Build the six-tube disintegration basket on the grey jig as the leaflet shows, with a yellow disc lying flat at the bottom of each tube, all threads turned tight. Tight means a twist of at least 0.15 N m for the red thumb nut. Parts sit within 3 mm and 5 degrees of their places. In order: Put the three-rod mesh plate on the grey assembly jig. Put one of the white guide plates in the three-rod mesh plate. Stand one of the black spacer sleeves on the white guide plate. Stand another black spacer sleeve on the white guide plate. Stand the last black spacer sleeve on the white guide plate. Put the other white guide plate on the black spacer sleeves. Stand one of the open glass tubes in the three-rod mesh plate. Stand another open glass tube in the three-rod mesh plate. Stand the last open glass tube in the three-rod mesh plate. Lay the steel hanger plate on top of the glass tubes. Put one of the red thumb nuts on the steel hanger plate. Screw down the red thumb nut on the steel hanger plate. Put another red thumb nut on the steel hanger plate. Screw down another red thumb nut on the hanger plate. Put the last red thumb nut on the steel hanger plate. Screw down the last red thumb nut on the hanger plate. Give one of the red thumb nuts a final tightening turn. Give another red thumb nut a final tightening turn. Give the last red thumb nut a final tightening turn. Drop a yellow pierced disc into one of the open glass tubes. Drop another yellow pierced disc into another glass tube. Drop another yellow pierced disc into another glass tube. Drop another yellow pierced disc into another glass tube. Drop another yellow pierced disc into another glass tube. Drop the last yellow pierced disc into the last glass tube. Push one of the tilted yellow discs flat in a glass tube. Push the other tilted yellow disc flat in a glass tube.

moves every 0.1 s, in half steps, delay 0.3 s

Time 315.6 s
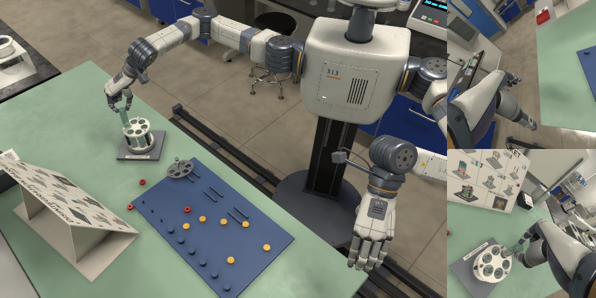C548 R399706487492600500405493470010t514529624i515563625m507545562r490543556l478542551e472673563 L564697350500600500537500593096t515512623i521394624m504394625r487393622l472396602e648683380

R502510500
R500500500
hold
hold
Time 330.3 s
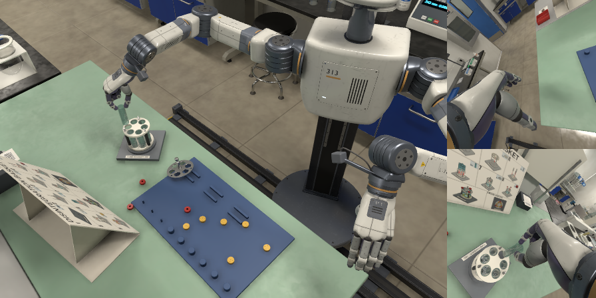C548 R399702487492600500405492469010t514529624i515563625m507545562r490543556l478542551e472671563 L564697350500600500537500593096t515512623i521394624m504394625r487393622l472396602e648683380

R562538394
R566550386
R566556386
R566560386
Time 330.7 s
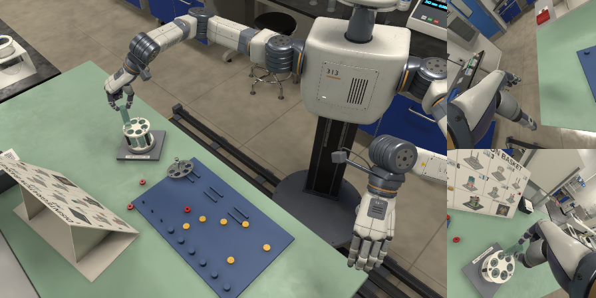C548 R406699474492600500405492470010t515529624i515563626m507545562r490543556l478542551e466670555 L564697350500600500537500593096t515512623i521394624m504394625r487393622l472396602e648683380

R564566388
R562568392
R557572404
R549572418
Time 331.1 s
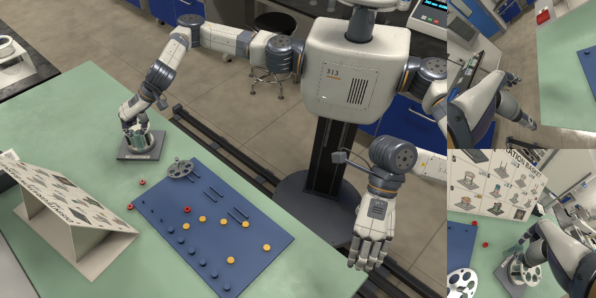C548 R418709455492600501405492470010t515529624i515563626m507545562r490543556l478542551e460671544 L564697350500600500537500593096t515512623i521394624m504394625r487393622l472396602e648683380

R530564447
R517552473
R504530494
hold
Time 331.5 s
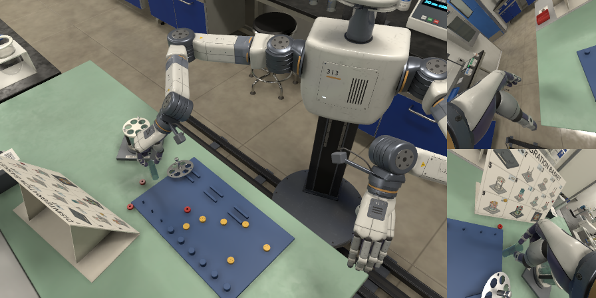C548 R429722436492600501405493470010t515529624i515563626m507545562r490543556l478542551e453675527 L564697350500600500537500593096t515512623i521394624m504394625r487393622l472396602e648683380

R500502502
hold
hold
hold
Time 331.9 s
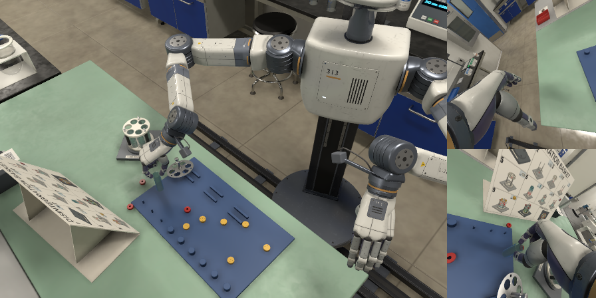C548 R431729432492600500405493470010t515529624i515563626m507545562r490543556l478542551e452677523 L564697350500600500537500593096t515512623i521394624m504394625r487393622l472396602e648683380

R500502500
R500504500
R500506500498500498500
R500506498
R500506500
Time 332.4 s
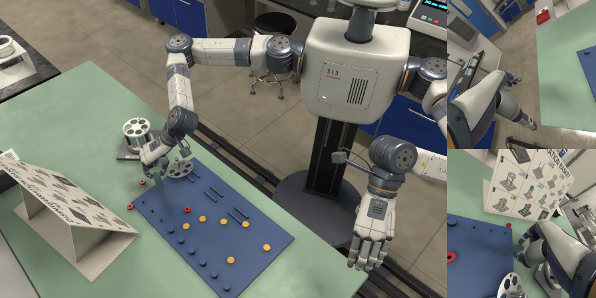C548 R431730432492600500405493470010t515529624i515563626m507545562r490543556l478542551e452677523 L564697350500600500537500593096t515512623i521394624m504394625r487393622l472396602e648683380

R500506500
R500506500
R500504500
R500504500
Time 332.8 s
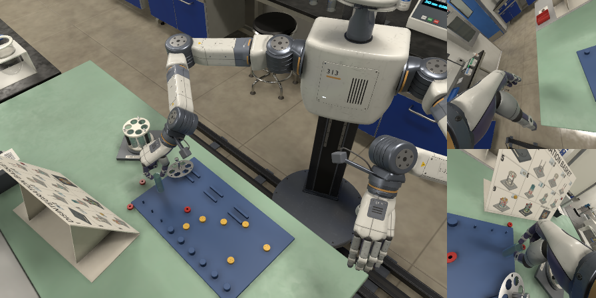C548 R431731432493600500405493470010t515529624i515563626m507545562r490543556l478542551e452677523 L564697350500600500537500593096t515512623i521394624m504394625r487393622l472396602e649683380

R500506500
R500500500
hold
hold
hold
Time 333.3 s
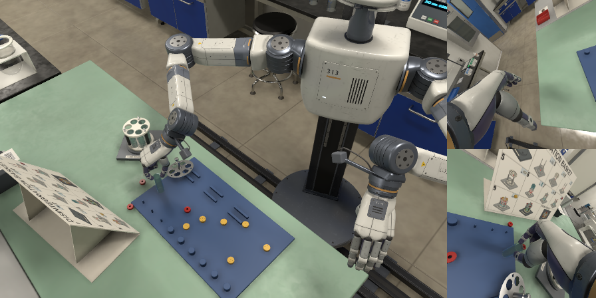C548 R431732432493600499405493470009t515529624i515563626m507545562r490543556l478542551e452677523 L564697350500600500537500593096t515512623i521394624m504394625r487393622l472396602e648683380

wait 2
Rt501510498i502489497
Rt500504499i500496499
Rt500499500i500501500
Rt500497500i500503500
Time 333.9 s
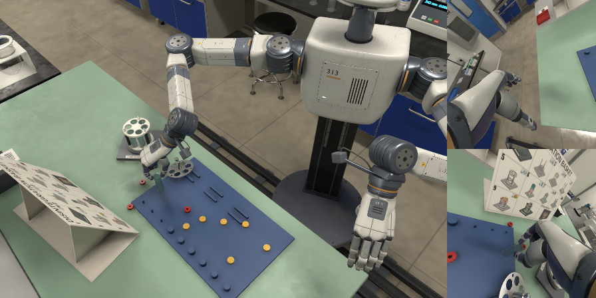C548 R431732432493600500405493470010t515529624i515563626m507545562r490543556l478542551e452677523 L564697350500600500537500593096t515512623i521394624m504394625r487393622l472396602e649683380

Rt500496500i500504500
Rt500490500i500511500m500499504r500499504l501498502
Rt500493500i499509500m500499506l500499503
Ri500505500m500500507r500498507l501498505
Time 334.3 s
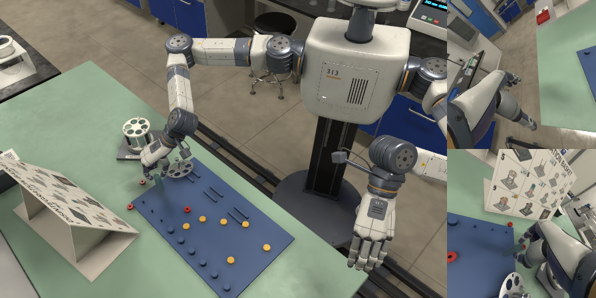C548 R431732432493600500405493470014t515526624i515566626m507545562r490543556l478542551e452677523 L564697350500600500537500593096t515512623i521394624m504394625r487393622l472396602e648683380

Rm500500506l500500504
Rm500500505r500500503l500500502
Rm500499504r500500502l500500502
Rr500500502
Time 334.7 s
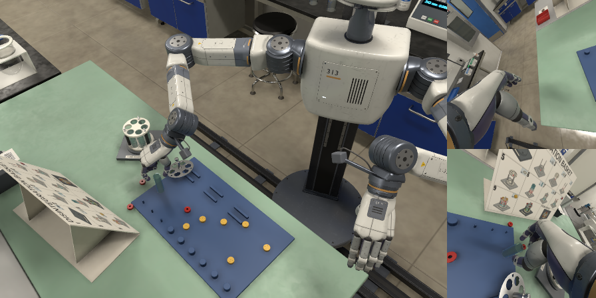C548 R431732432493600500405493470025t515520624i515575626m507544569r490541562l479540555e452677523 L564697350500600500537500593096t515512623i521394624m504394625r487393622l472396602e648683380

hold
Rr500500502l500500501
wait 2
R500476500t501501500i500497499l501499501
R500456500t501506500i501493499m500500499r500500499l501499500
R498458500498500496500t500502500i500497500m500501500r500499500l501500501
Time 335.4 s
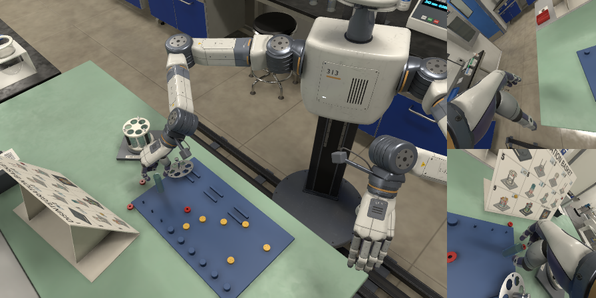C548 R431732432493600500405493470025t515519624i515575626m507543574r490541566l478540559e452677523 L564697350500600500537500593096t515512623i521394624m504394625r487393622l472396602e648683380

R498480500498500494500t500506499i500494499m500500499r500500498l500500499
Rt499499500i499502500m500500501r500500501l500500501
R498500500r500500501
Rr500500501
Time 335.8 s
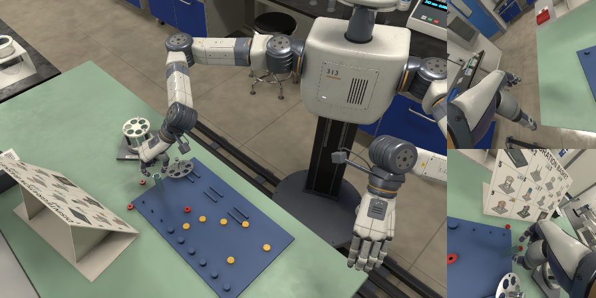C548 R431726432494600499405494470019t515523624i516570625m507543573r490540566l479539559e453676524 L564697350500600500537500593096t515512623i521394624m504394625r487393622l472396602e648683380

hold
hold
R500514502
R502528502
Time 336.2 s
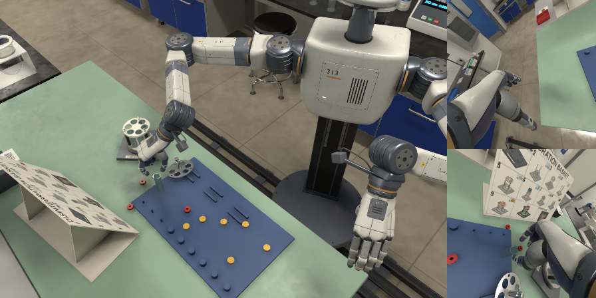C548 R431725432495600499405495470020t515522624i515572625m507543574r490540566l479539560e453676524 L564697350500600500537500593096t515512623i521394624m504394625r487393622l472396602e648683380

R502534502
R500530500
R500518500
hold
hold
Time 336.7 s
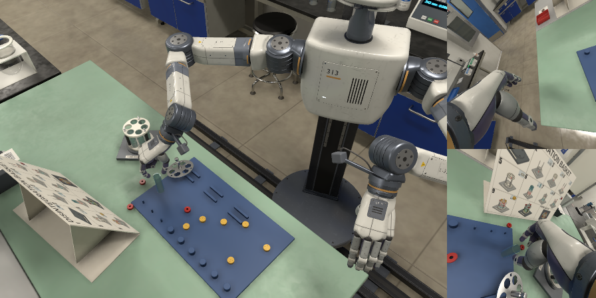C548 R431729432495600499405495470020t515522624i515572625m507543574r490540566l479539560e453676524 L564697350500600500537500593096t515512623i521394624m504394625r487393622l472396602e648683380

R500500500
hold
Rt500512500i500489500
hold
Rt500502500i500499500
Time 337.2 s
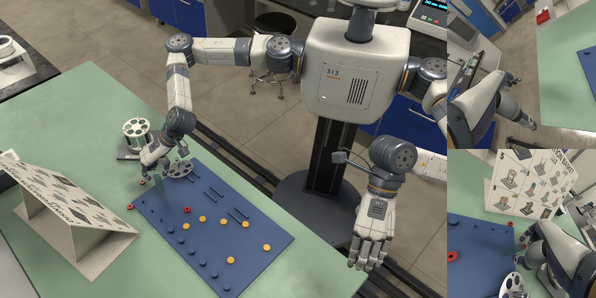C548 R431732432495600499405495470020t515522624i515572625m507543574r490540566l479539560e453677524 L564697350500600500537500593096t515512623i521394624m504394625r487393622l472396602e648683380

Rt501505498i501496498m500500499r500500498l500500499
Rt502510497i502490497m500500497r500500497l501500497
Rt502513497i502488497r500500497
Rt501511497m500500497r500500497l501500497
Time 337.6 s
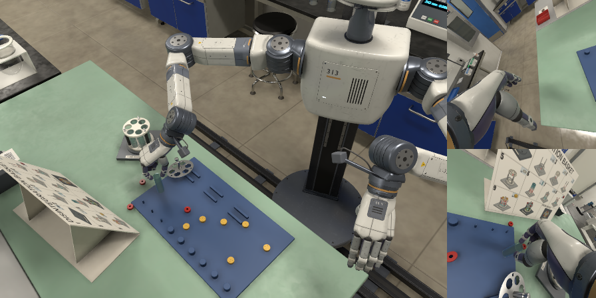C548 R431732432495600499405495470011t514528625i515566625m507543574r490540566l479539560e453677524 L564697350500600500537500593096t515512623i521394624m504394625r487393622l472396602e648683380

Rt500512497i501489497m500500497r500500497l501500497
Rm500500497r500500497
Rm500500497r500500497l500500498
hold
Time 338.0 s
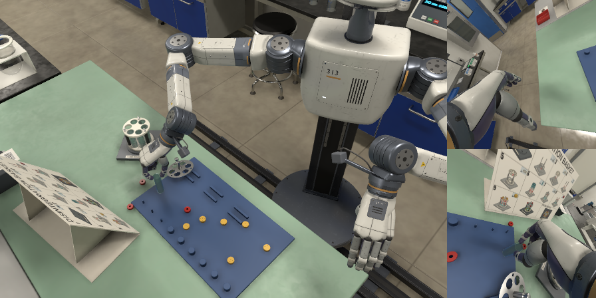C548 R431732432495600499405495470008t515530624i516564625m507543571r490540563l479539556e453677524 L564697350500600500537500593096t515512623i521394624m504394625r487393622l472396602e648683380

R500496500m500500497r500501497l500500498
R500472500
R498448502m500500497l500501498
R496430508
R489428520t501511497m500501498r499501499l500501499
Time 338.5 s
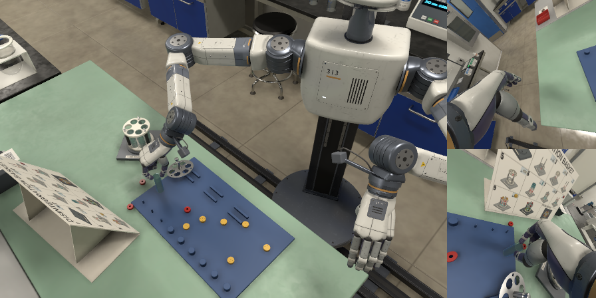C548 R431732432495600499405495470008t515530624i515564625m507544567r490540559l479539553e453677524 L564697350500600500537500593096t515512623i521394624m504394625r487393622l472396602e648683380

R472430551500500500500
R453434580
R440438606r500501499l500501499
R434444616498500500500
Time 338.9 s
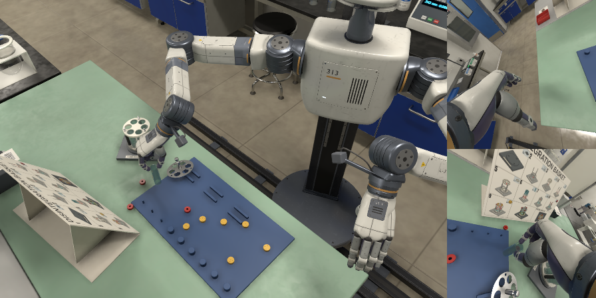C548 R429718435495600498405495470009t515530624i515564625m507544564r490541557l479540552e454674529 L564697350500600500537500593096t515512623i521394624m504394625r487393622l472396602e649683380

R430450623e548486596
R432456621
R430462623
R432470621
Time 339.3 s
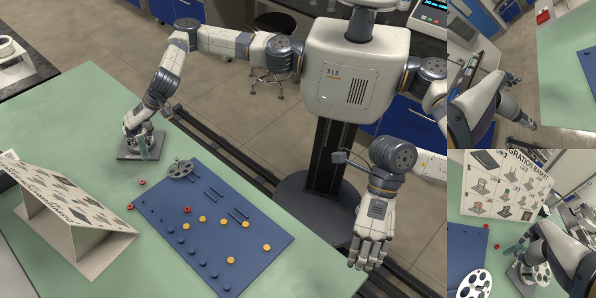C548 R419708452495600498405495470009t515530624i515564625m507545563r490542556l478541551e459670543 L564697350500600500537500593096t515512623i521394624m504394625r487393622l472396602e649683380

R440486606
R453504582
R472526547
R489536518
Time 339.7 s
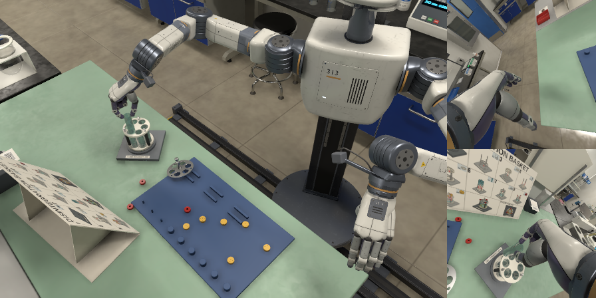C548 R406700476495600498405495470009t515530624i515564625m507545563r490542556l478541551e468668558 L564697350500600500537500593096t515512623i521394624m504394625r487393622l472396602e649683380

R498530504
hold
hold
hold
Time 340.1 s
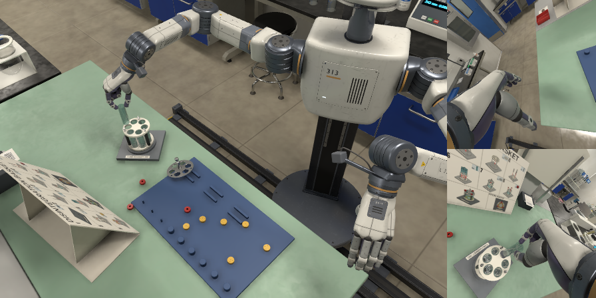C548 R399703487495600497405495469009t515530624i515564625m507545563r490542556l478541551e473667564 L564697350500600500537500593096t515512623i521394624m504394625r487393622l472396602e649683380

hold
R500502498500500502500
R502504498500500504500
R502506498502500504500
R502506500502500504500
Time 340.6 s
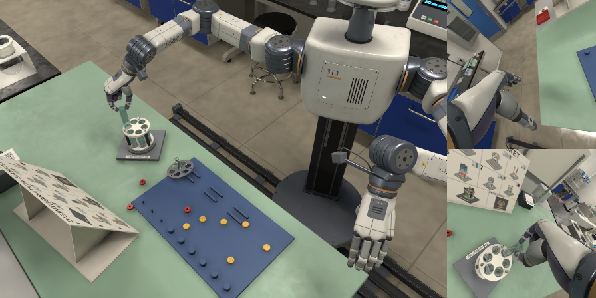C548 R399705488495600498405495470009t515530624i515564625m507545563r490542556l478541551e473667564 L564697350500600500537500593096t515512623i521394624m504394625r487393622l472396602e649683380

R500506498
R500508500
R500508500
R500508500
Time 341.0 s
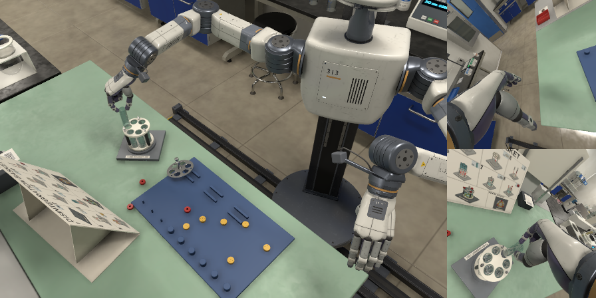C548 R400706487493600498405493470009t515530624i515564625m507545563r490542556l478541551e473667564 L564697350500600500537500593096t515512623i521394624m504394625r487393622l472396602e648683380

R500506500
R500508500
R500508500
R500498500
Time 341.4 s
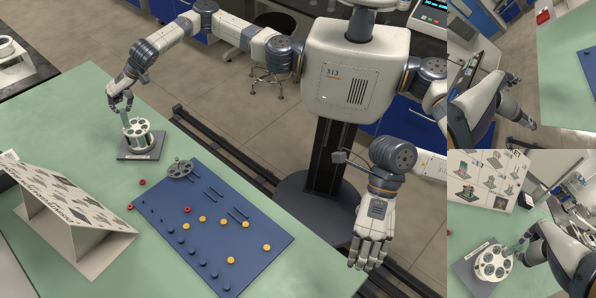C548 R400708487492600499405492470009t515530624i515564625m507545563r490542556l478541551e474667564 L564697350500600500537500593096t515512623i521394624m504394625r487393622l472396602e648683380

hold
hold
hold
R500500500
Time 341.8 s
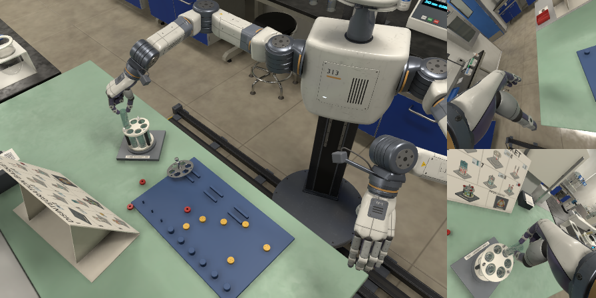C548 R400708487492600499405492470009t515530624i515564625m507545563r490542556l478541551e474667564 L564697350500600500537500593096t515512623i521394624m504394625r487393622l472396602e649683380

hold
R500500500
R500494500
R500490500
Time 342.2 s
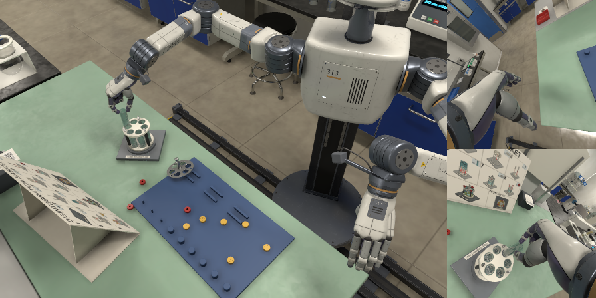C548 R400708487492600499405492470009t515530624i515564625m507545563r490542556l478541551e474667564 L564697350500600500537500593096t515512623i521394624m504394625r487393622l472396602e649683380

hold
R500496500
hold
hold
hold
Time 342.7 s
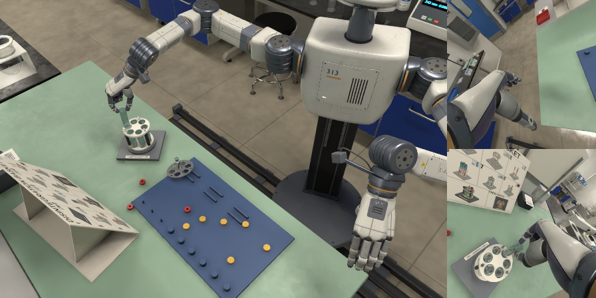C548 R400706487492600498405492470009t515530624i515564625m507545563r490542556l478541551e474667564 L564697350500600500537500593096t515512623i521394624m504394625r487393622l472396602e648683380

R500500500502500502500
hold
R500502500
R500506502
R500510502
R500512500
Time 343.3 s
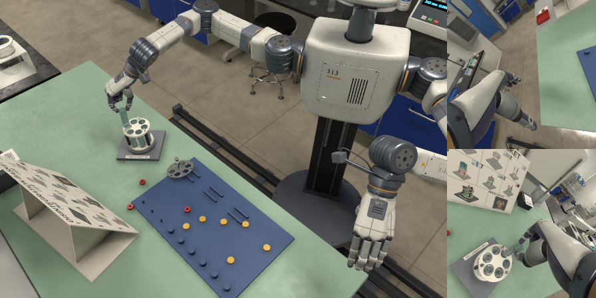C548 R399706487491600499405492469009t515530624i515564625m507545563r490542556l478541551e474667564 L564697350500600500537500593096t515512623i521394624m504394625r487393622l472396602e648683380

R500510498
R500500500
hold
hold
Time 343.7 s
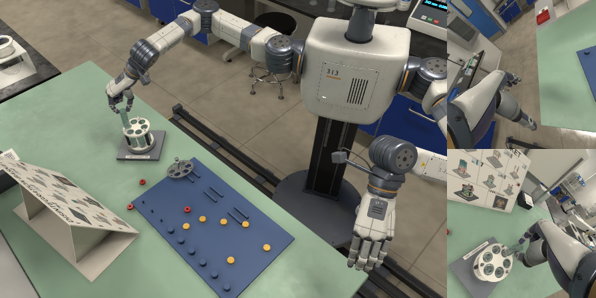C548 R399708487491600499405492469009t515530624i515564625m507545563r490542556l478541551e474667564 L564697350500600500537500593096t515512623i521394624m504394625r487393622l472396602e648683380

hold
hold
hold
hold
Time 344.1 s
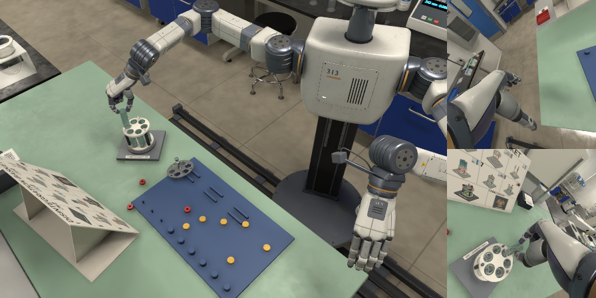C548 R399708487491600499405492469009t515530624i515564625m507545563r490542556l478541551e474667564 L564697350500600500537500593096t515512623i521394624m504394625r487393622l472396602e648683380

hold
R500494500
R500490500
R500490498
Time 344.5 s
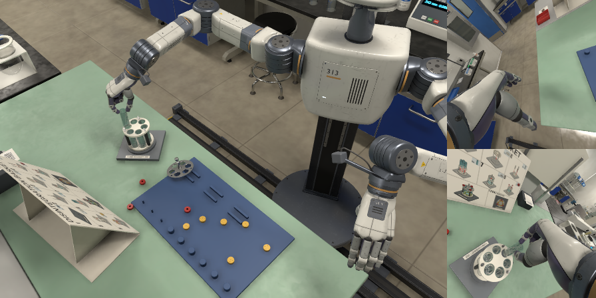C548 R399708487491600499405492469009t515530624i515564625m507545563r490542556l478541551e474667564 L564697350500600500537500593096t515512623i521394624m504394625r487393622l472396602e649683380

hold
hold
hold
hold
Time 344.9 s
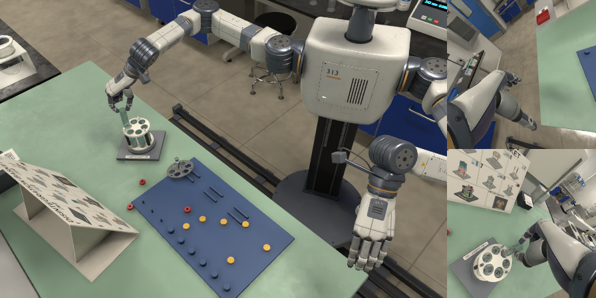C548 R399706487491600499405492469009t515530624i515564625m507545563r490542556l478541551e474667564 L564697350500600500537500593096t515512623i521394624m504394625r487393622l472396602e648683380

R498500500
R498502498
R498506498
R500510500
R500510500
R500510500
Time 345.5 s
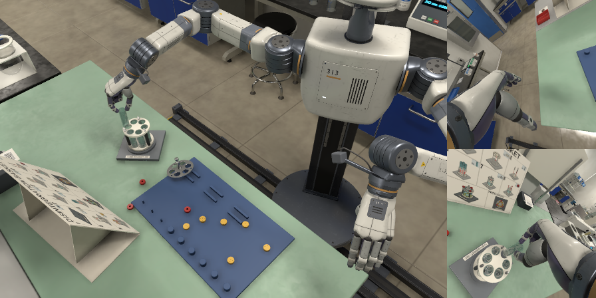C548 R399707487491600499405492469009t515530624i515564625m507545563r490542556l478541551e473667564 L564697350500600500537500593096t515512623i521394624m504394625r487393622l472396602e648683380

R500500500
R500498500
hold
hold
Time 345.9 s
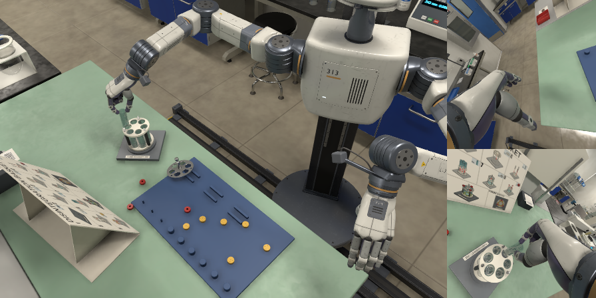C548 R399708487491600499405491469009t515530624i515564625m507545563r490542556l478541551e473667564 L564697350500600500537500593096t515512623i521394624m504394625r487393622l472396602e648683380

hold
hold
R500494500
R500490500
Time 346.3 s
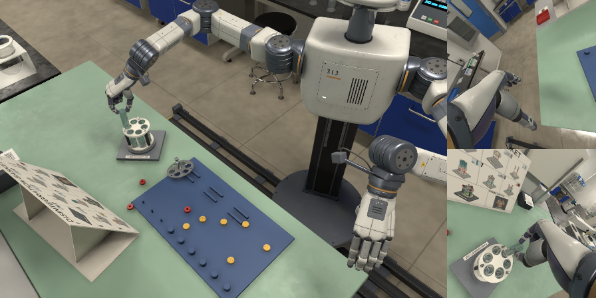C548 R399708487491600499405492469009t515530624i515564625m507545563r490542556l478541551e473667564 L564697350500600500537500593096t515512623i521394624m504394625r487393622l472396602e648683380

R500490500
hold
hold
hold
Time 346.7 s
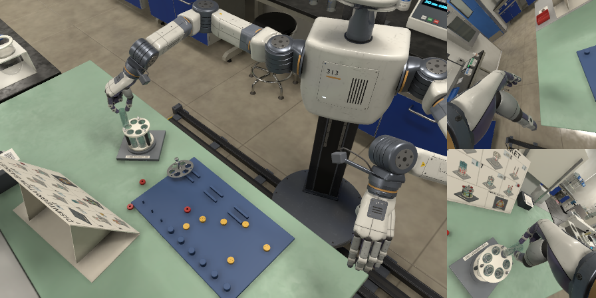C548 R399707487491600499405492469009t515530624i515564625m507545563r490542556l478541551e473667564 L564697350500600500537500593096t515512623i521394624m504394625r487393622l472396602e648683380

hold
R502500502
R504502504502500498500
R502504504
R500506500
R500508500
R500510500
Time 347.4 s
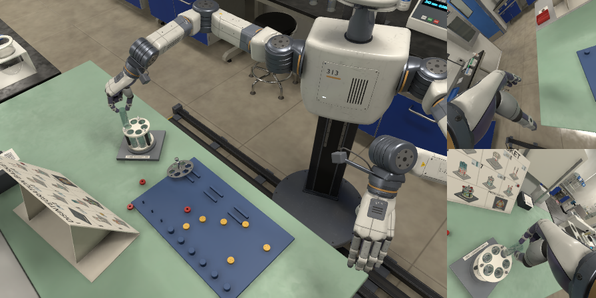C548 R400706487492600500405492469009t515530624i515564625m507545563r490542556l478541551e474666564 L564697350500600500537500593096t515512623i521394624m504394625r487393622l472396602e648683380

R500508500
R500500500
hold
hold
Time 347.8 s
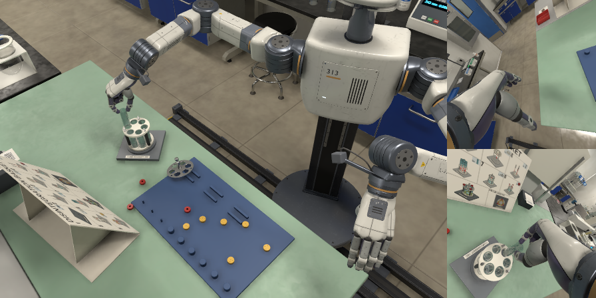C548 R400708488492600500405493469009t515531624i515565625m507545563r490542556l478541551e474666564 L564697350500600500537500593096t515512623i521394624m504394625r487393622l472396602e648683380

hold
hold
hold
R500500500
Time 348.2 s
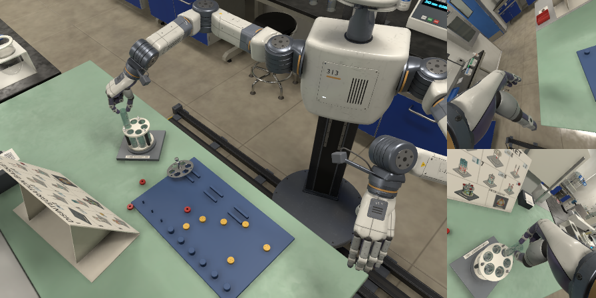C548 R400708487492600500405493469009t515530624i515564625m507545563r490542556l478541551e473666564 L564697350500600500537500593096t515512623i521394624m504394625r487393622l472396602e648683380

R500494500
R500490500
hold
R500496500
hold
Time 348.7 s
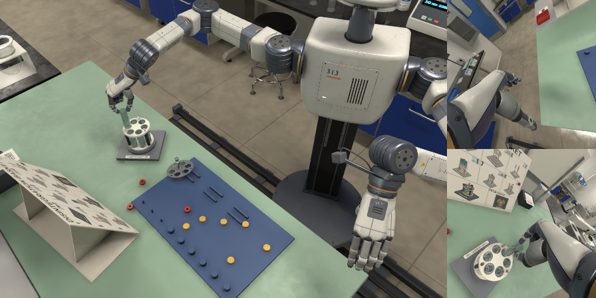C548 R400707488492600500405493469009t515530624i515564625m507545563r490542556l478541551e474666564 L564697350500600500537500593096t515512623i521394624m504394625r487393622l472396602e648683380

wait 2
R500500498498500502500
R500500496
R500502496
R500506498
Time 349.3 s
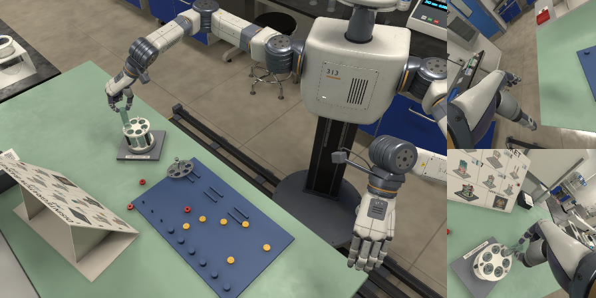C548 R400706488492600500405493469009t515530624i515564625m507545563r490542556l478541551e473666564 L564697350500600500537500593096t515512623i521394624m504394625r487393622l472396602e648683380

R500510498
R500510500
R500510500
R500510500
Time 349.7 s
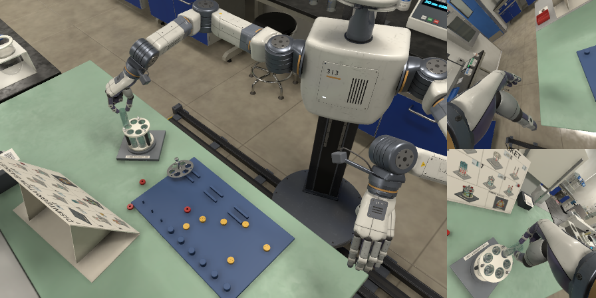C548 R400707487491600499405492469009t515530624i515564625m507545563r490542556l478541551e473666564 L564697350500600500537500593096t515512623i521394624m504394625r487393622l472396602e648683380

R500498500
hold
hold
hold
